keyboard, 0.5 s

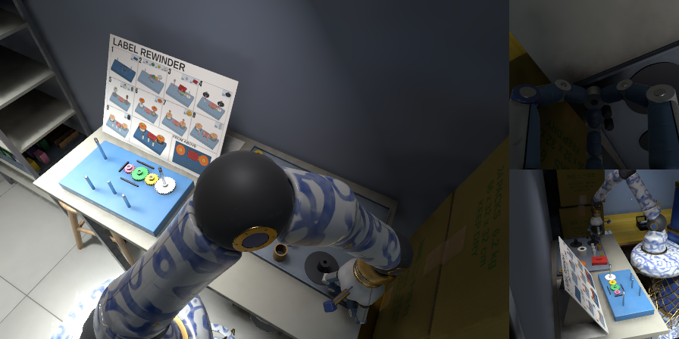R 237 732 209, 0 100 0, -9 0 100, 18, tips 0 -17 131, 15 8 132, -14 8 132. Camera 756, 3 79 61, 100 -4 0

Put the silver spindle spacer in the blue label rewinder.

> a55 r78 w33 q2 x15
